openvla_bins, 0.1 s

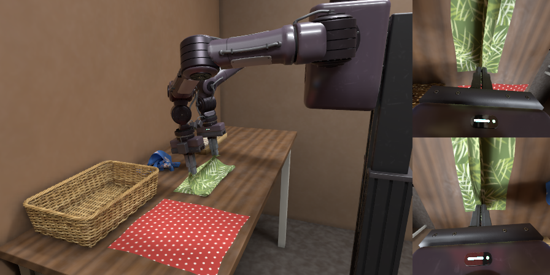R 36 63 1235, 18 96 22, -90 7 42, 2. L -49 118 1059, 18 96 22, 90 -7 -43, 2. Base. Camera 489, -3 -96 -29

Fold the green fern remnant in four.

124 133 132 129 129 126 9 123 133 132 127 129 125 9 128 128 128
